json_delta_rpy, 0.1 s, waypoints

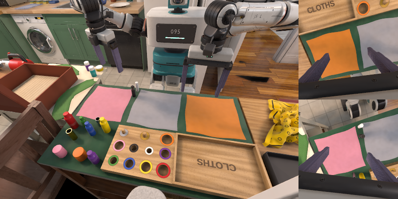R 384 -278 212, -7 3 -100, 42 91 0, 115. L 473 132 189, 5 0 -100, -8 -100 0, 117. Base. Camera 913 46 553, -69 -19 -70, -22 97 -5

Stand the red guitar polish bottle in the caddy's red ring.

{"right": {"position": {"x": 14.6, "y": -9.4, "z": -5.6}, "rotation": {"roll": 1.0, "pitch": 1.9, "yaw": -13.0}, "grip": 0.86}, "left": {"position": {"x": -11.2, "y": 4.6, "z": -0.7}, "rotation": {"roll": 0.0, "pitch": -0.5, "yaw": -0.7}, "grip": 0.88}, "base": {"forward": 0.0, "left": -0.1, "turn_left": 0.0}}
